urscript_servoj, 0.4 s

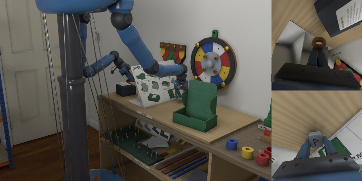R joints -6 33 52 11 -72 -40, 665 -115 58, 21 20 -96, -69 72 0, 46. L joints 6 -14 125 20 -81 -58, 453 178 161, 51 -29 -81, 75 62 25, 9. Torso joints 739. Base. Camera -804 -1442 685, 60 75 -29, 78 -62 0
servoj([-0.1021, 0.5728, 0.9070, 0.1927, -1.2517, -0.7034]) # right
rq_move(131) # right
servoj([0.1002, -0.2382, 2.1807, 0.3476, -1.4213, -1.0110]) # left
rq_move(231) # left
set_torso([0.739])
set_base([0.000, 0.000, 0.0000])

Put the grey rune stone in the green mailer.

servoj([-0.1145, 0.3506, 1.4546, 0.1558, -1.5222, -0.5227]) # right
rq_move(158) # right
servoj([0.1476, -0.4970, 2.2946, 0.4413, -1.3350, -1.3489]) # left
rq_move(255) # left
set_base([0.000, 0.000, 0.0001])
